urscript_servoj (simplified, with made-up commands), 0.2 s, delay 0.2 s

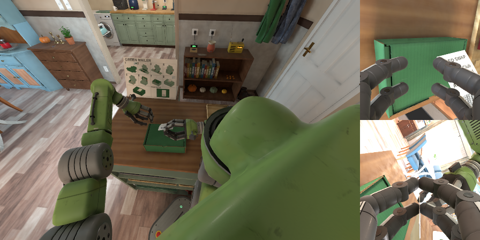R joints 63 -22 23 120 149 -140 19, 372 -250 1082, 70 71 -10, 36 -23 90, 0, tips 18 -8 145, 18 5 146, -18 6 146, -18 -7 146. L joints -32 57 29 15 82 -130 130, 516 -236 1052, -36 -43 -83, -61 -55 56, 29, tips 19 23 146, 18 -23 146, -18 -22 146, -18 23 146. Torso joints 724. Base. Head -45 50. Camera 88 -57 1566, 45 -45 -77, -71 -71 0
right: servoj([1.1041, -0.3869, 0.3968, 2.0895, 2.5951, -2.4514, 0.3298])
right: rq_move(255)
right: set_thumb([0.018, -0.008, 0.145])
right: set_index([0.018, 0.005, 0.146])
right: set_middle([-0.018, 0.006, 0.146])
right: set_ring([-0.018, -0.007, 0.146])
left: servoj([-0.5522, 0.9870, 0.5048, 0.2659, 1.4354, -2.2741, 2.2654])
left: rq_move(196)
left: set_thumb([0.019, 0.023, 0.146])
left: set_index([0.018, -0.023, 0.146])
left: set_middle([-0.018, -0.022, 0.146])
left: set_ring([-0.018, 0.023, 0.146])
set_torso([0.724])
set_base([0.000, 0.000, 0.0000])
set_head([-0.7853, 0.8742])

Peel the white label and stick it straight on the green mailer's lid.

right: servoj([1.1209, -0.4245, 0.3458, 2.0585, 2.5438, -2.4586, 0.2530])
right: set_thumb([0.018, -0.005, 0.144])
right: set_index([0.018, 0.002, 0.145])
right: set_middle([-0.018, 0.002, 0.144])
right: set_ring([-0.018, -0.002, 0.144])
left: servoj([-0.6999, 0.8482, 0.6271, 0.3945, 1.1969, -2.2012, 2.3384])
left: set_index([0.018, -0.023, 0.147])
left: set_middle([-0.018, -0.023, 0.147])
set_head([-0.7835, 0.8742])
